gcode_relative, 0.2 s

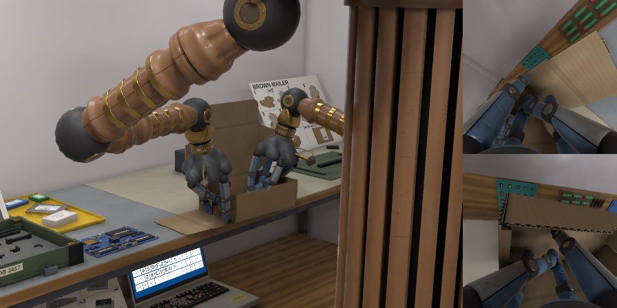R 727 -233 831, 12 28 -95, 36 88 30, 0, tips 0 26 162, 37 5 191, -1 34 190, -35 3 190. L 644 -15 845, 14 -29 -95, -20 93 -31, 0, tips 0 -27 161, 32 -5 190, -1 -32 189, -32 -4 190. Base. Camera -886 924 1412, 82 -53 -23, -54 -84 1

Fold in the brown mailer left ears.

T1 G91 G1 X0.2 Y-0.3 Z-0.2
T1 M100 (index) 2.7 0.0 -0.7
T1 M100 (ring) 1.6 0.0 -0.2
T2 G91 G1 X8.2 Y-19.7 Z7.5 A6.0 B-2.4 C-12.4 S0.0
T2 M100 (middle) 0.0 -2.0 0.0
